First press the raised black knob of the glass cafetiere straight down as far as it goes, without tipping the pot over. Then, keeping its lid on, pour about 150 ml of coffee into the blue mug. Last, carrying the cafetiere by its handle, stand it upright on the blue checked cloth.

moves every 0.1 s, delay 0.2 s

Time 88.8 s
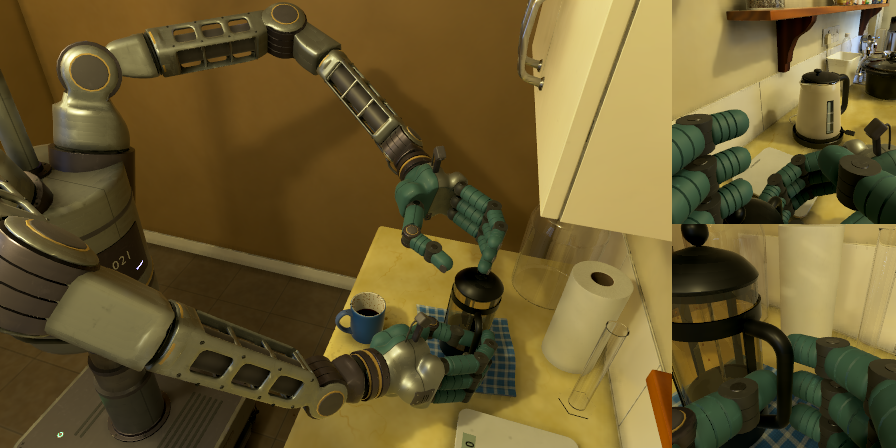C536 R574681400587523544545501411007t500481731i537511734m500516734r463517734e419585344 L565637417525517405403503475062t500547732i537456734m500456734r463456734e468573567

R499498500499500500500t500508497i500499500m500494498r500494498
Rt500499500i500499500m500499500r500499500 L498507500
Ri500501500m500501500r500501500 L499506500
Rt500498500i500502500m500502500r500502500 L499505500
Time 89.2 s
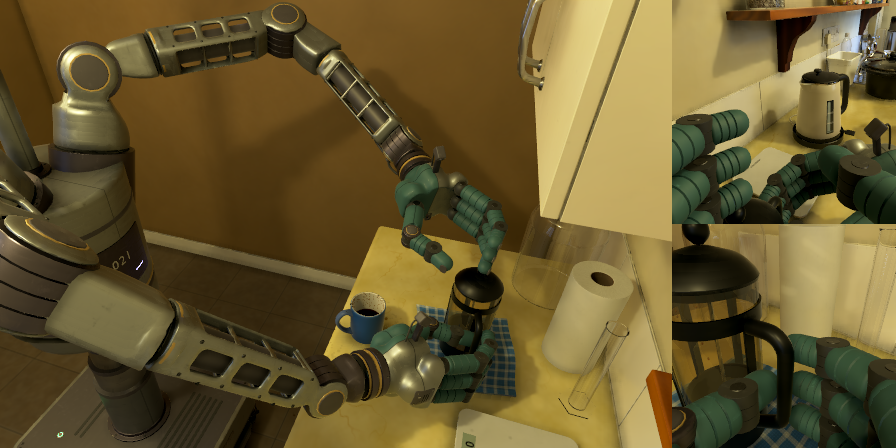C536 R574681400587524544545499411008t500481731i537511734m500517734r463517734e419585344 L565637417525517405403504475062t500547732i537456734m500456734r463456735e468573567

R499498500t500498500i500503500r500502500 L499504500
Rt500497500i500503500m500502500r500503500
R497498498t500495500i500509500m500505500r500506500 L498503500
R493497496t500497500i500510500 L499502500
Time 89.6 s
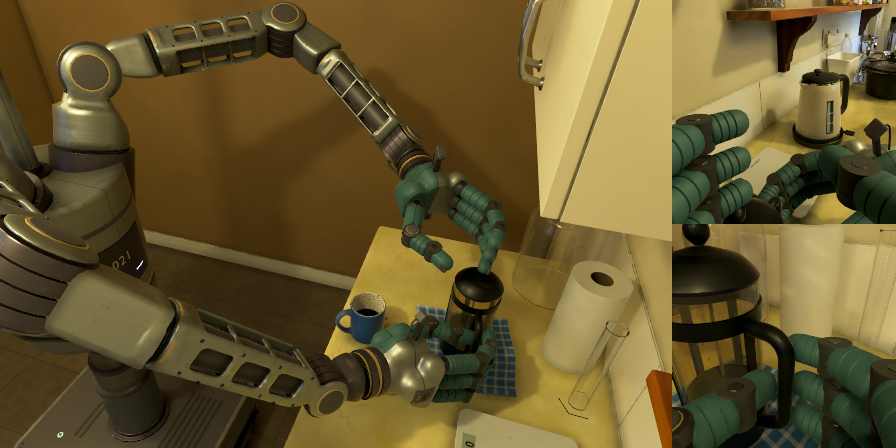C536 R575681400587524544545500411013t500478731i537513735m500519735r463519734e419585344 L565637417525518405403503475062t500547732i537456734m500456734r463456735e468572567

R488496494t500498500r500503500 L499501500
R484494492t500499500
R481492491 L498499500
R479488490 L498494500
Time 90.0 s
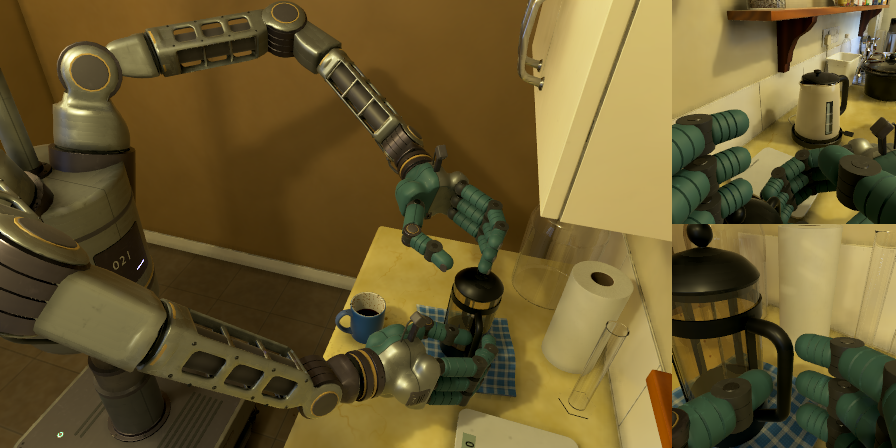C536 R571680399587524543545500411021t500475731i537523735m500524735r463524734e417583343 L566637417525518405403502475062t500547732i537456734m500456734r463456735e468572567

R476482490 L498492501
R474473488 L498491500r500500499
R473467486 L498490500r500501499
R473463487 L498489500
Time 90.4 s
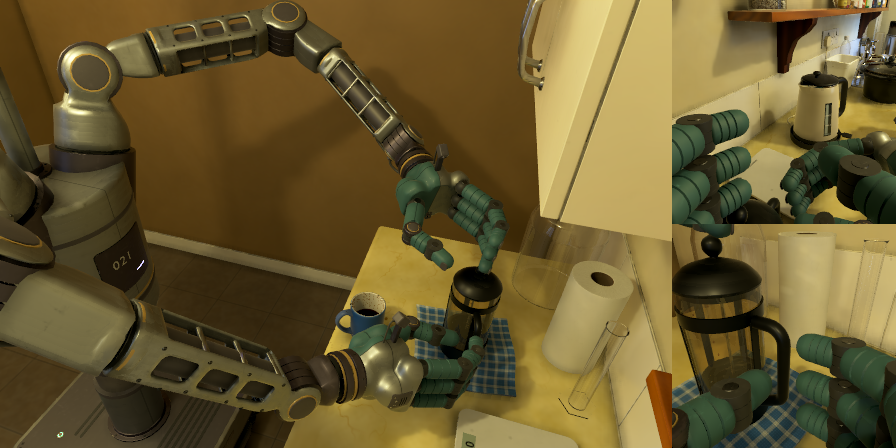C536 R563676394587524543544500410022t500474731i537524735m500524735r463524734e411577337 L566636417525517405403500475062t500547732i537456734m500456734r463455735e468571567

R473462487 L499487500
R473461488 L499484500
R474463488 L498483500
R476465489 L498485500
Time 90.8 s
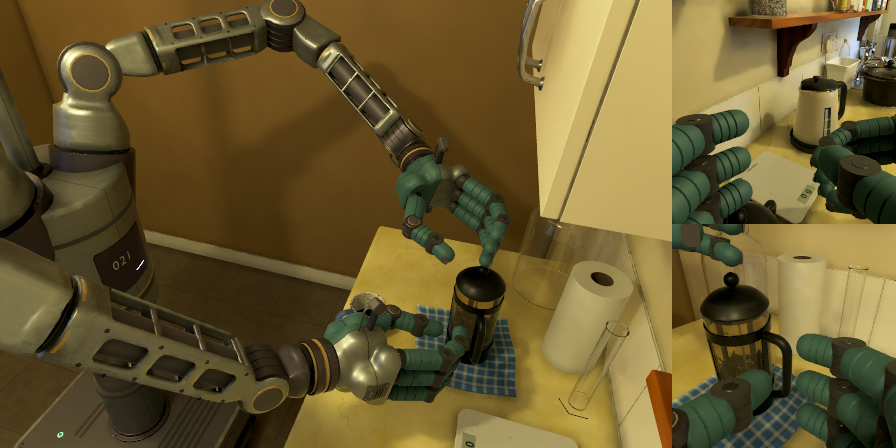C536 R552661389587524542544500410022t500474731i537524735m500524735r463524734e401563331 L565632417525517405403500475062t500547732i537456734m500456734r463456734e467568567

R481471491 L498490500
R487480493 L499495499
R493489497
hold
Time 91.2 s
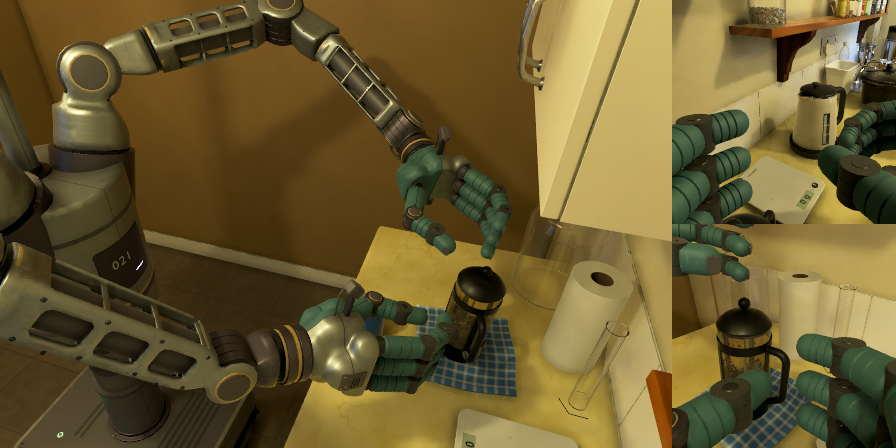C536 R543649384587525543544500410022t500474731i537524735m500524735r463524734e392549329 L565627417525518405403500475062t500547732i537456734m500456734r463456734e466564567

R498497501 L499498501
hold
hold
R499498500
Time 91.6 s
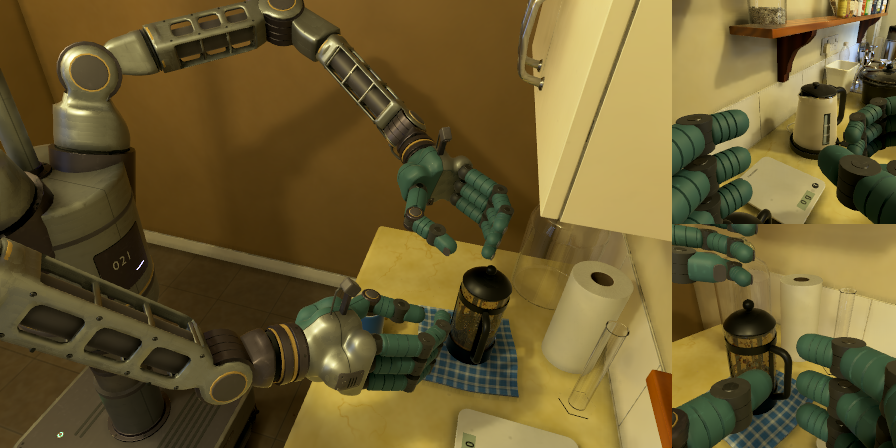C536 R542648384587524544545500411022t500474731i537524735m500524735r463524734e390546328 L566627417525518405403500475062t500547732i537456734m500456734r463456734e467565567

hold
hold
hold
hold
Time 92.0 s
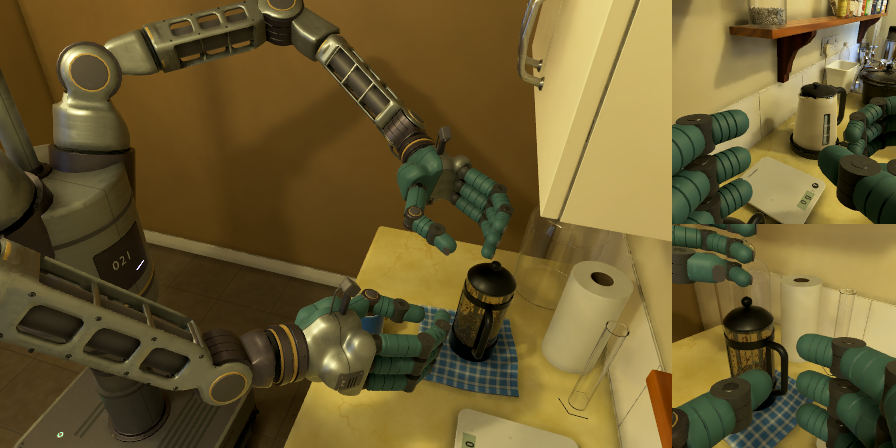C536 R542647384587524544545500411022t500474731i537524735m500524735r463524734e390546328 L565627417525518405403500475062t500547732i537456734m500456734r463456734e466564567

hold
hold
hold
hold
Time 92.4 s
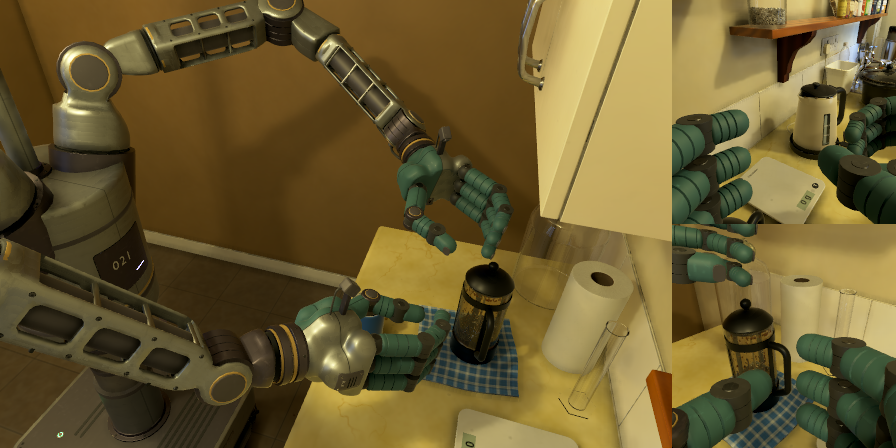C536 R542647384587524544545500411022t500474731i537524735m500524735r463524734e390547328 L565627417525517405403500475062t500547732i537456734m500456734r463456734e466564567

hold
hold
hold
hold
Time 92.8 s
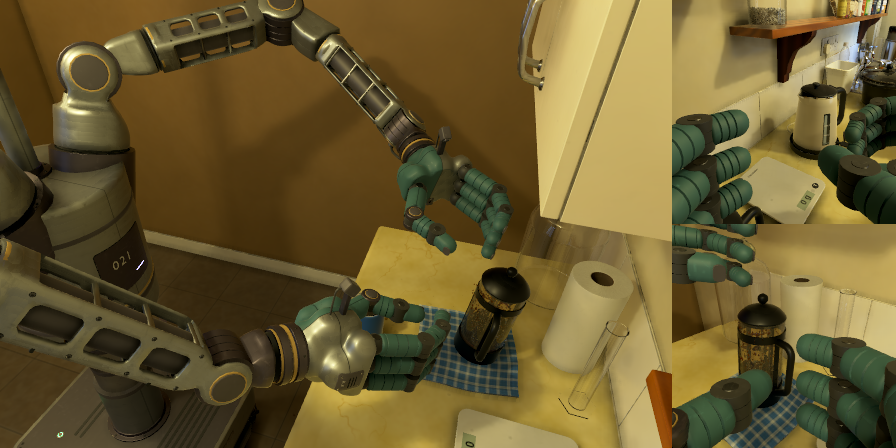C536 R542647384587524544545500411022t500474731i537524735m500524735r463524734e390547328 L565627417525517405403500475062t500547732i537456734m500456734r463456734e466564567

hold
hold
hold
hold
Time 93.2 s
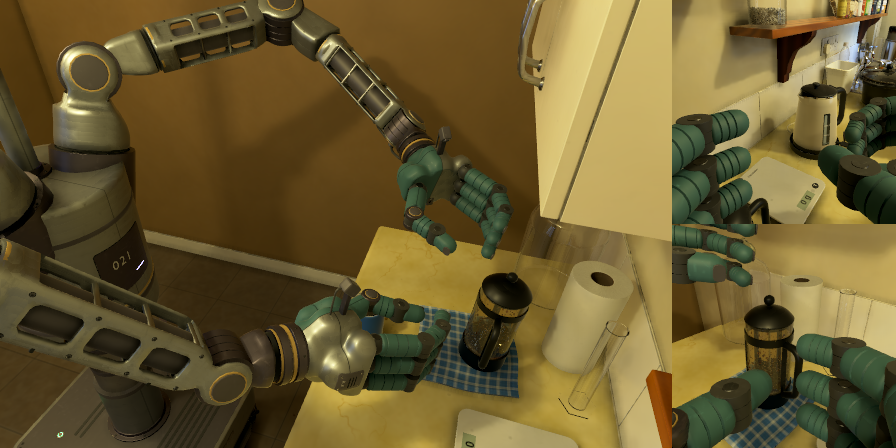C536 R542647384587524544545500411022t500474731i537524735m500524735r463524734e390547328 L565627417525517405403500475062t500547732i537456734m500456734r463456734e466564567

hold
hold
hold
hold
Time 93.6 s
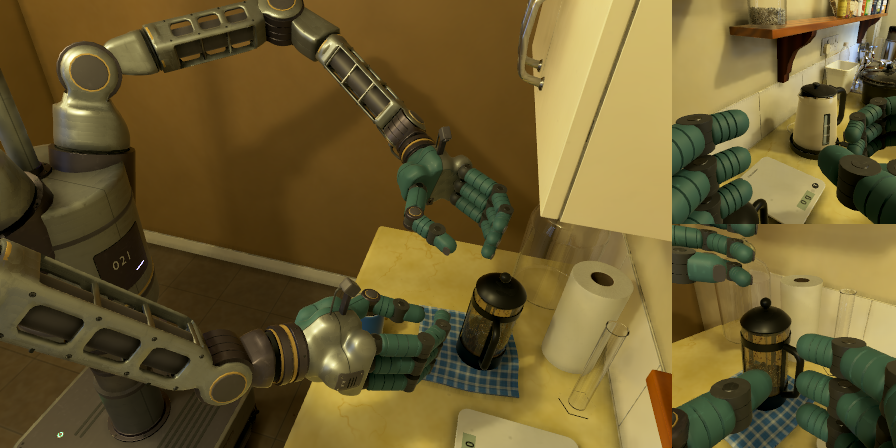C536 R542647384587524544545500411022t500474731i537524735m500524735r463524734e390547328 L565627417525517405403500475062t500547732i537456734m500456734r463456734e466564567

hold
hold
hold
hold
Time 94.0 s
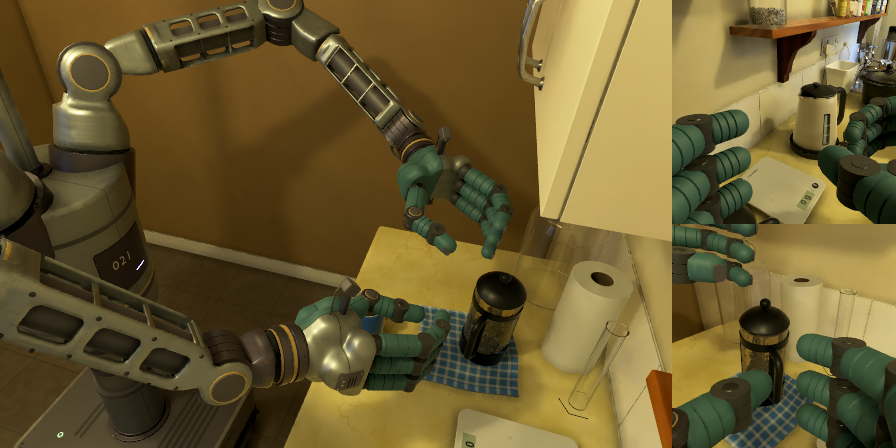C536 R542647384587524544545500411022t500474731i537524735m500524735r463524734e390547328 L565627417525517405403500475062t500547732i537456734m500456734r463456734e466564567

hold
hold
hold
hold
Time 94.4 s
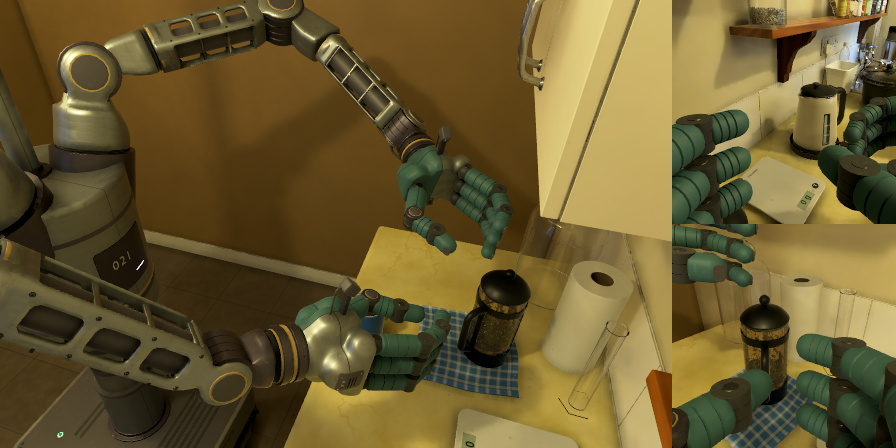C536 R542647384587524544545500411022t500474731i537524735m500524735r463524734e390547328 L565627417525517405403500475062t500547732i537456734m500456734r463456734e466564567

hold
hold
hold
hold
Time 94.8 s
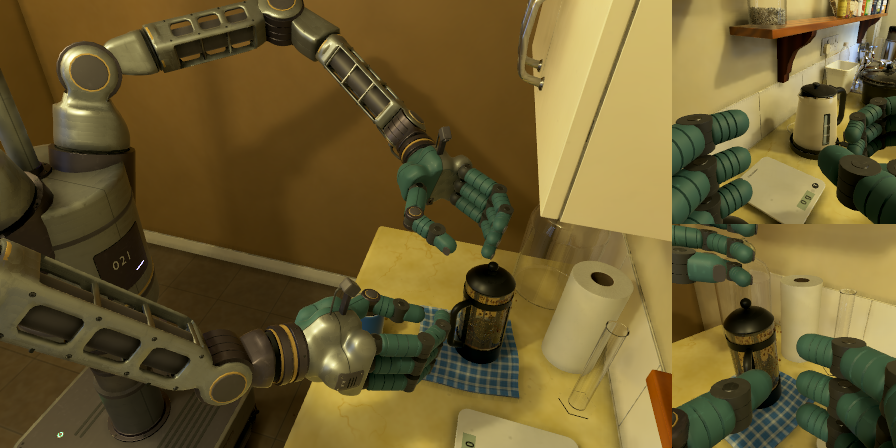C536 R542647384587524544545500411022t500474731i537524735m500524735r463524734e390547328 L565627417525517405403500475062t500547732i537456734m500456734r463456734e466564567

hold
hold
hold
hold
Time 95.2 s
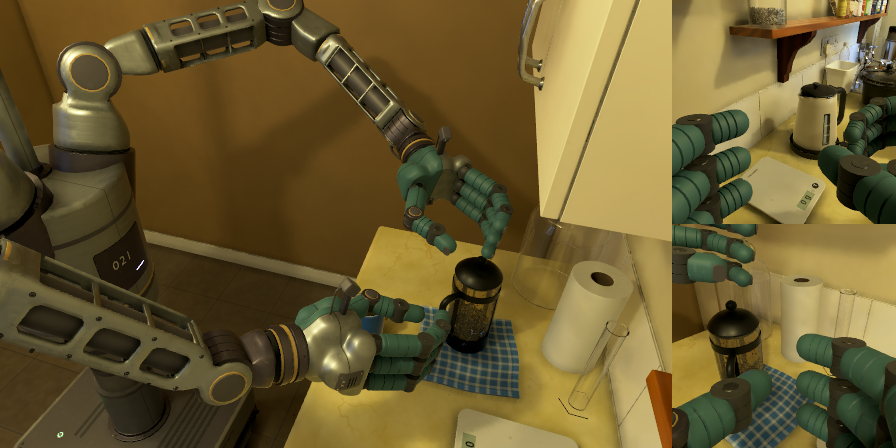C536 R542647384587524544545500411022t500474731i537524735m500524735r463524734e390547328 L565627417525517405403500475062t500547732i537456734m500456734r463456734e466564567

hold
hold
hold
hold
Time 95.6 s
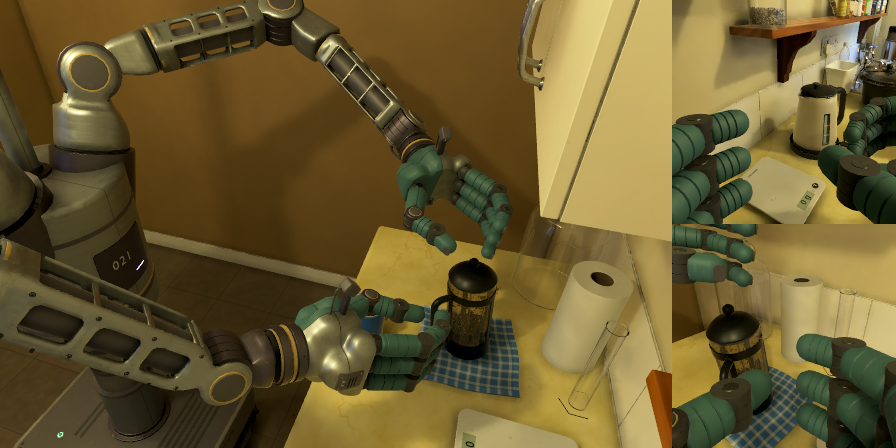C536 R542647384587524544545500411022t500474731i537524735m500524735r463524734e390547328 L565627417525517405403500475062t500547732i537456734m500456734r463456734e466564567

hold
hold
hold
hold
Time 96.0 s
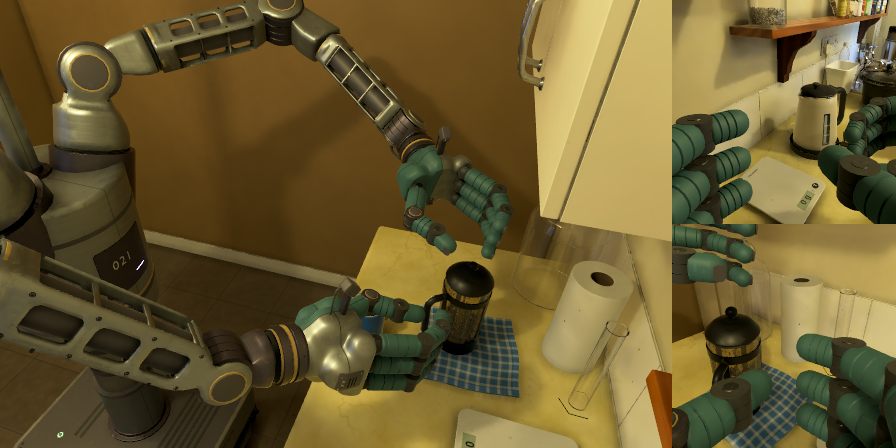C536 R542647384587524544545500411022t500474731i537524735m500524735r463524734e390547328 L565627417525517405403500475062t500547732i537456734m500456734r463456734e466564567

hold
hold
hold
hold
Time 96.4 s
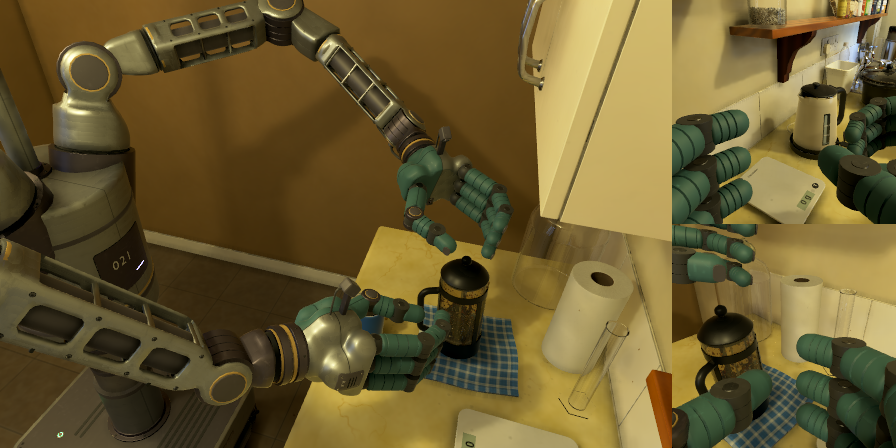C536 R542647384587524544545500411022t500474731i537524735m500524735r463524734e390547328 L565627417525517405403500475062t500547732i537456734m500456734r463456734e466564567

hold
hold
hold
hold
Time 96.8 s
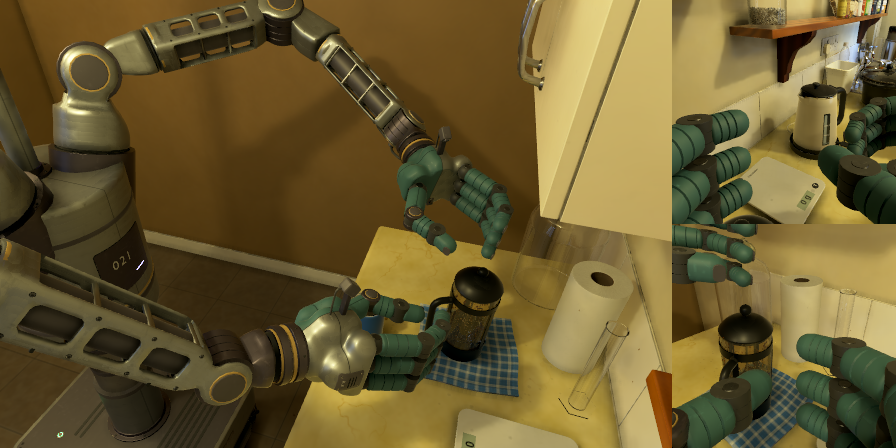C536 R542647384587524544545500411022t500474731i537524735m500524735r463524734e390547328 L565627417525517405403500475062t500547732i537456734m500456734r463456734e466564567

hold
hold
hold
hold
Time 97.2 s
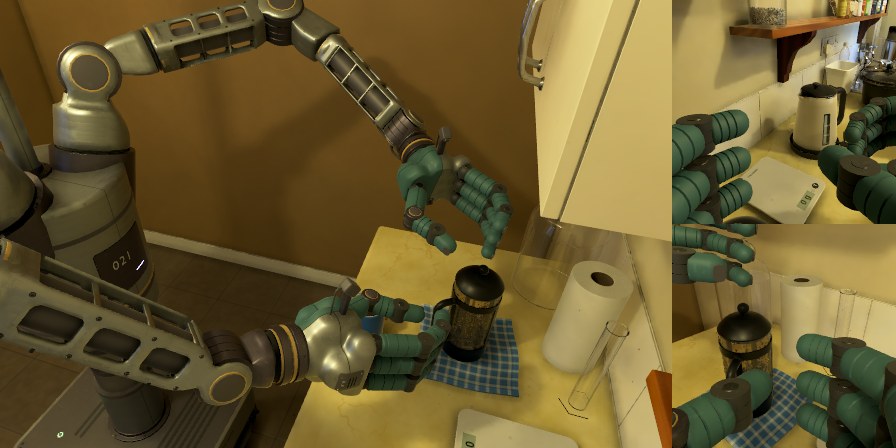C536 R542647384587524544545500411022t500474731i537524735m500524735r463524734e390547328 L565627417525517405403500475062t500547732i537456734m500456734r463456734e466564567

hold
hold
hold
hold
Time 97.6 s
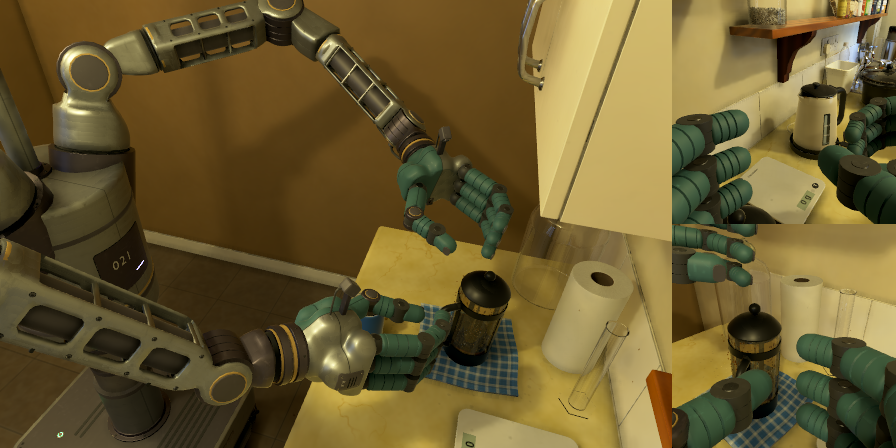C536 R542647384587524544545500411022t500474731i537524735m500524735r463524734e390547328 L565627417525517405403500475062t500547732i537456734m500456734r463456734e466564567

hold
hold
hold
hold
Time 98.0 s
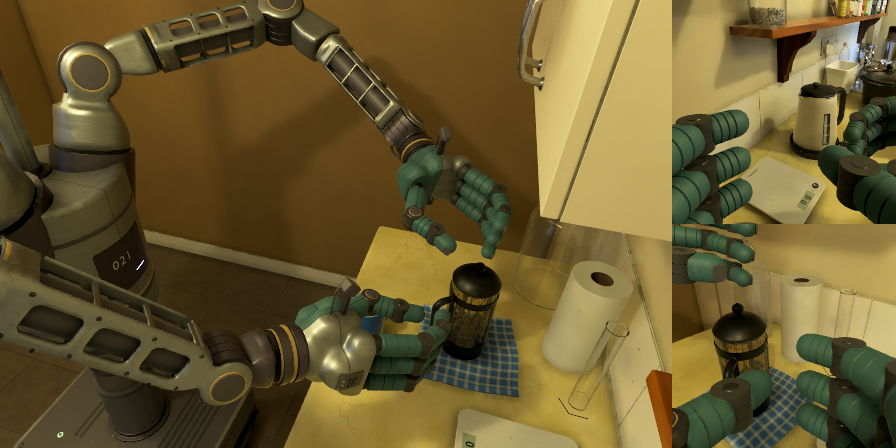C536 R542647384587524544545500411022t500474731i537524735m500524735r463524734e390547328 L565627417525517405403500475062t500547732i537456734m500456734r463456734e466564567

hold
hold
hold
hold
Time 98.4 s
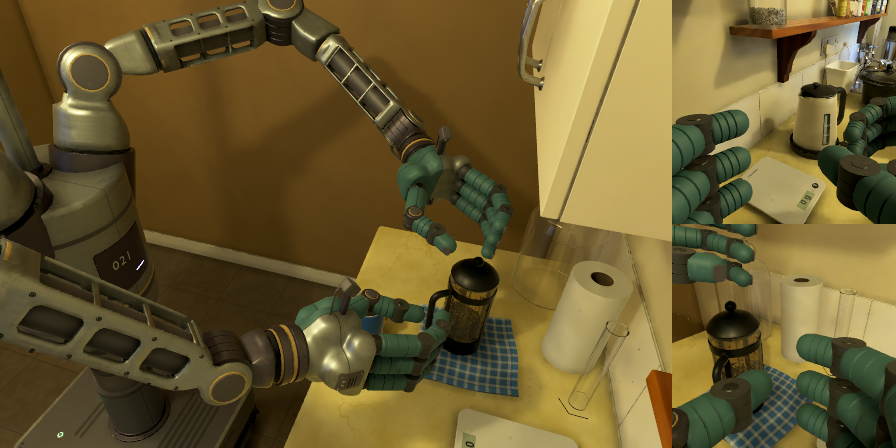C536 R542647384587524544545500411022t500474731i537524735m500524735r463524734e390547328 L565627417525517405403500475062t500547732i537456734m500456734r463456734e466564567

hold
hold
hold
hold
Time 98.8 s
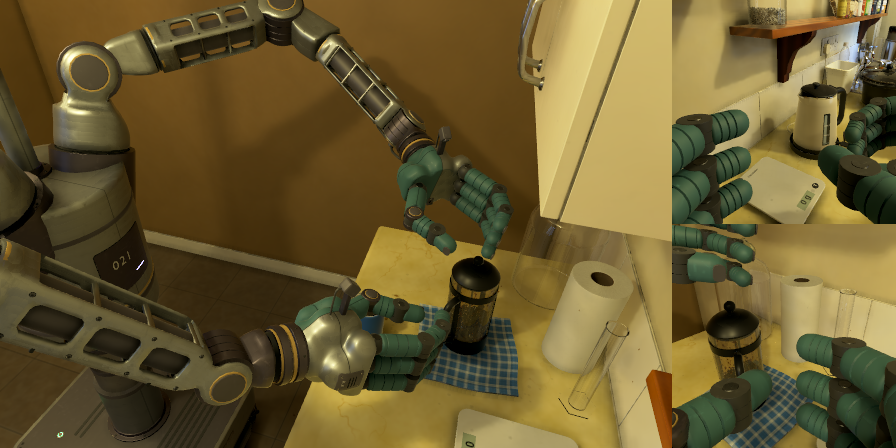C536 R542647384587524544545500411022t500474731i537524735m500524735r463524734e390547328 L565627417525517405403500475062t500547732i537456734m500456734r463456734e466564567

hold
hold
hold
hold
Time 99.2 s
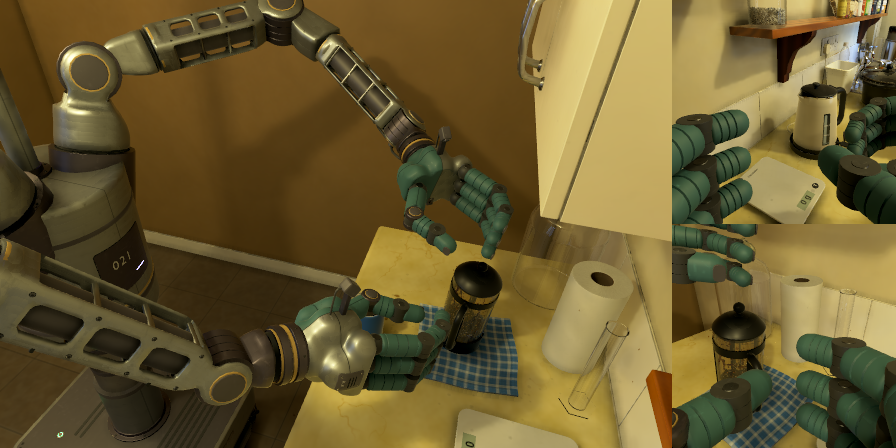C536 R542647384587524544545500411022t500474731i537524735m500524735r463524734e390547328 L565627417525517405403500475062t500547732i537456734m500456734r463456734e466564567

hold
Lt500503500i500497500m500497500r500497500
Lt500508500i500491500m500491500r500491500
Lt500514500i500486500m500486500r500486500
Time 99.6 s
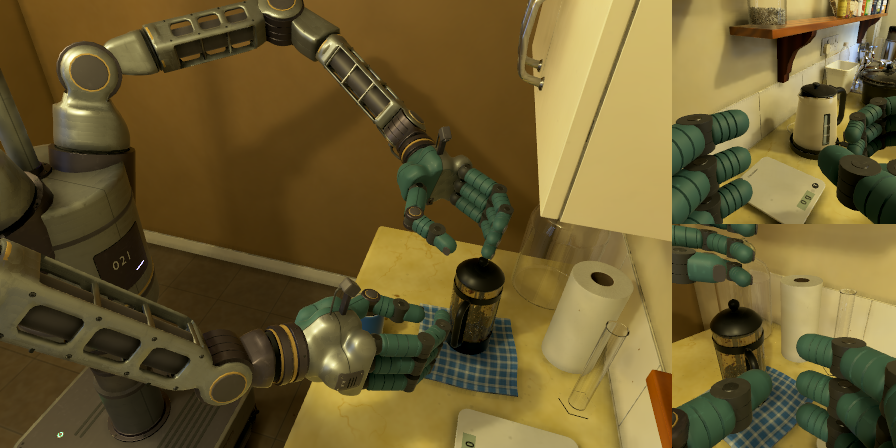C536 R542647384587524544545500411022t500474731i537524735m500524735r463524734e390547328 L565627417525517405403500475062t500547732i537456734m500456734r463456734e466564567

Lt500517500i500483500m500483500r500483500
Lt500519500i500482500m500482500r500482500
Lt500519500i500482500m500481500r500482500
Lt500520500i500482500m500481500r500482500
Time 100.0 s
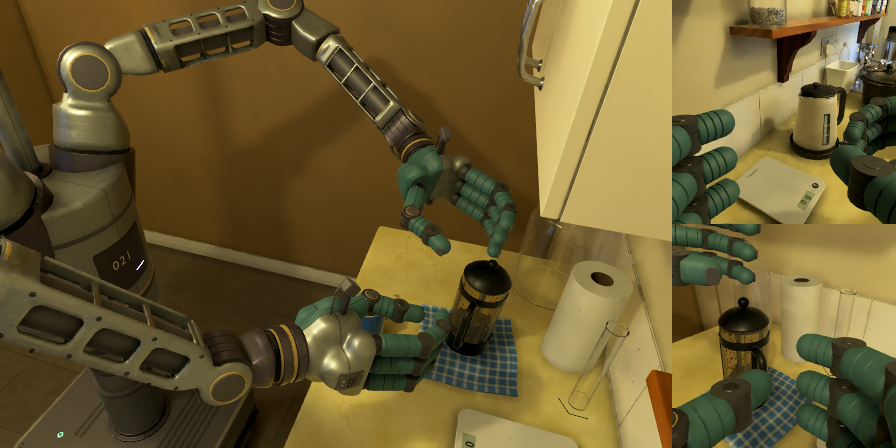C536 R542647384587524544545500411022t500474731i537524735m500524735r463524734e390547328 L565627417525517405403500475092t500561732i537440735m500441734r463441735e466564567

Lt500520500i500482500m500482500r500482500
Lt500518499i500482500m500482500r500481500
Lt500517500i500482500m500482500r500481500
Lt500516500i500483500m500484500r500483500
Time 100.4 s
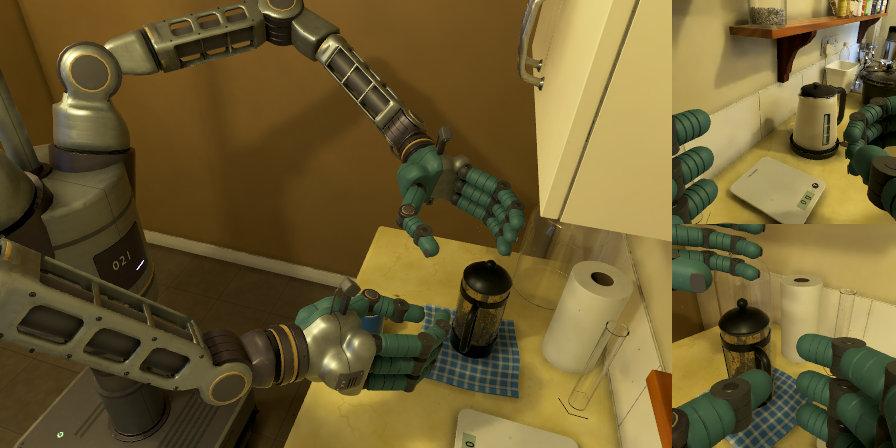C536 R542647384587524544545500411022t500474731i537524735m500524735r463524734e390547328 L565627417525518405403500475138t500584732i537418735m500418735r463418735e466564567

Lt500520500i500486500m500482500r500482500
Lt500521500i500483500m500488501r500485500
Lt500518500i500484500m500487501r500486500
Lt500509500m500492500
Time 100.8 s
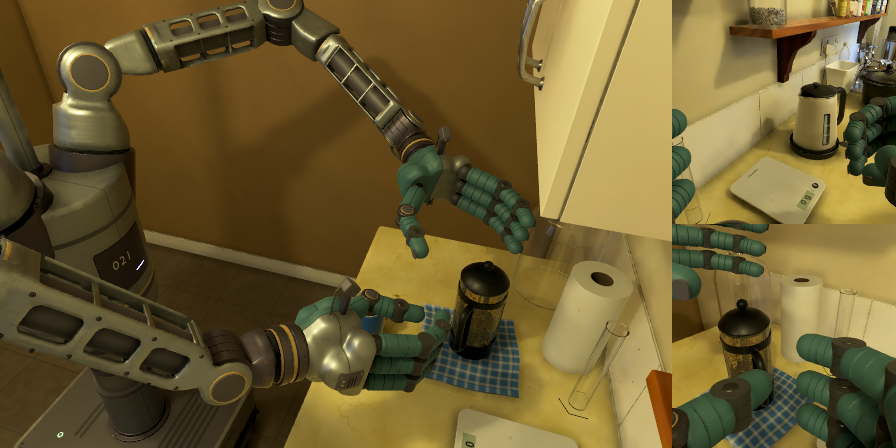C536 R542647384587524544545500411022t500474731i537524735m500524735r463524734e390547328 L565627417525517405403500475181t500605732i537397735m500395735r463394735e466564567

Lt500504500m500493499r500496500
Lt500499500i500501500m500499499r500501500
L499499504t500488500i500507500m500506500r500507500
L499500509500499500500i500512500m500512500r500511500
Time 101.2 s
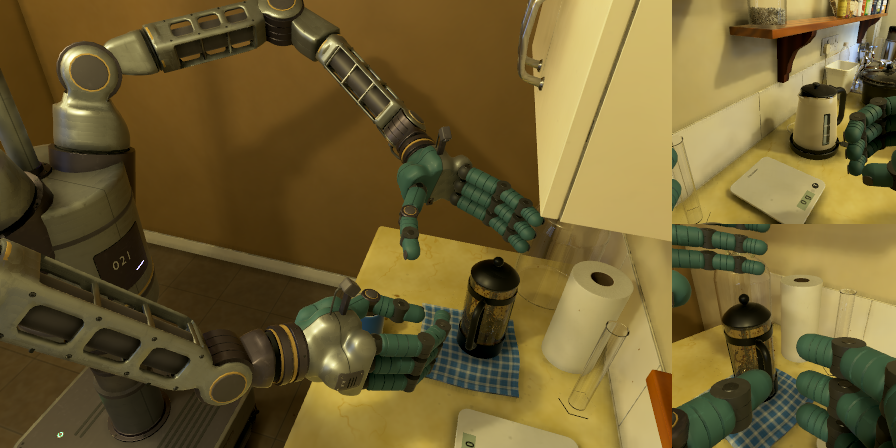C536 R542647384587524544545500411022t500474731i537524735m500524735r463524734e390547328 L565627417525517405403500475201t500618732i537383735m500384735r463384735e466564567

L500503519501497500500t500490499i500511499m500511499r500510499
L501505530502495501500t500494499i500510499m500510499r500510499
L502509542503493501500t500495499i500510499m500511499r500511499
L502512549503492502500t500495500i500505500m500505500r500505500
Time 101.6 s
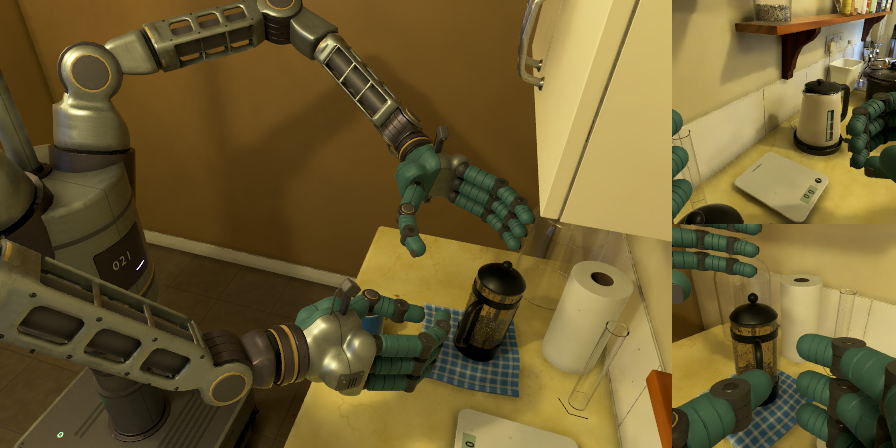C536 R542647384587524544545500411022t500474731i537524735m500524735r463524734e390547328 L566629422527519406404500472179t500605732i537397735m500397735r463396735e465564570

L502522546503491502500t500494500i500505500m500505500r500505500
L502532539503491501500t500502500i500502500r500502500
L500544524503491501500t500499501i500506501m500506501r500506501
L499551511502492501500t500500499i500502500m500502500r500502500
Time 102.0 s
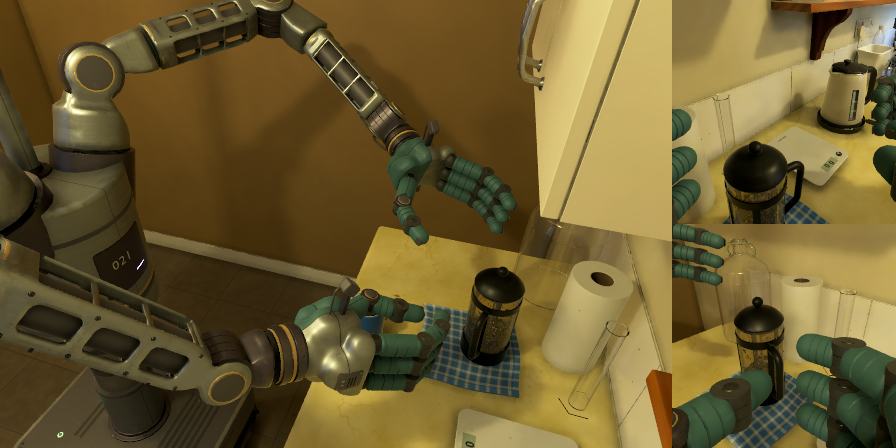C536 R542647384587524544545500411022t500474731i537524735m500524735r463524734e390547328 L568636441539524411408499460165t500599732i537404734m500405734r463404734e458564583

L497554501502493502500t500495499
L498554499502493501500t500494500i500502500m500502500r500502500
R498498500 L497549499502494501500t500499500i500499500m500499500r500499500
L497544500502494501500t500499500
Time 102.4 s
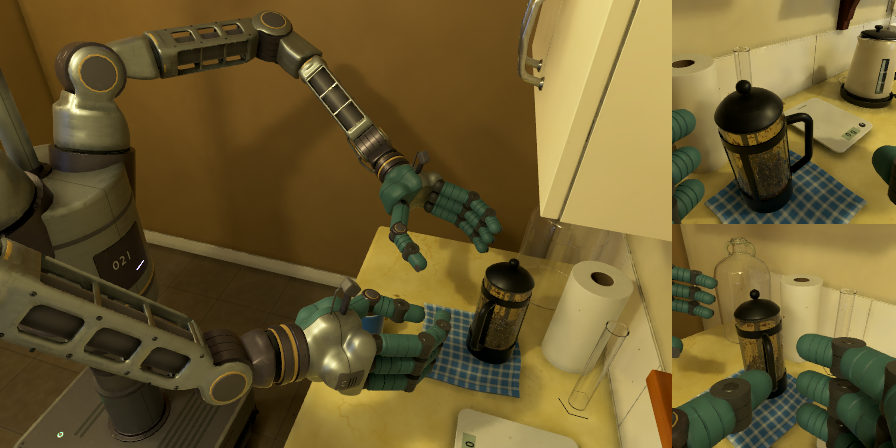C536 R542648384587524544545500411022t500474731i537524735m500524735r463524734e390547328 L568658446547528417413499450161t500598732i537407735m500408734r463407735e455582590

L498531500502495501500i500499500r500499500
L498519499
R499498500 L498508499501498500500
hold
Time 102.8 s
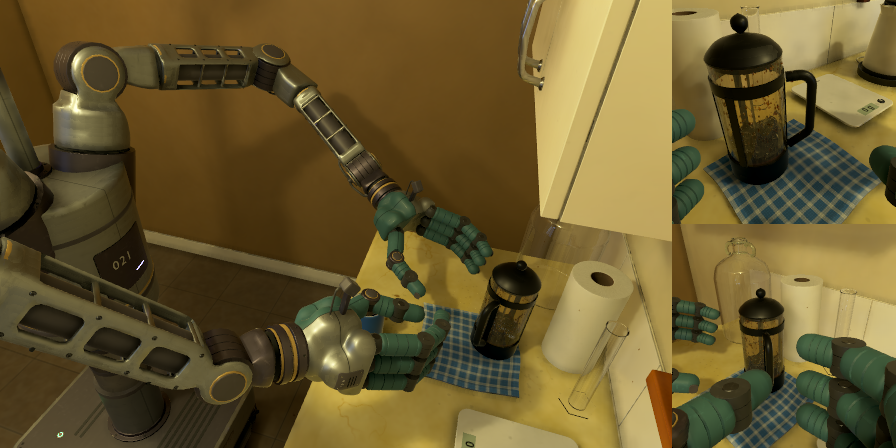C536 R542647384587524544545500411022t500474731i537524735m500524735r463524734e390547328 L568674446553530421417500445160t500596732i537407735m500408735r463407735e452604592

hold
hold
hold
hold
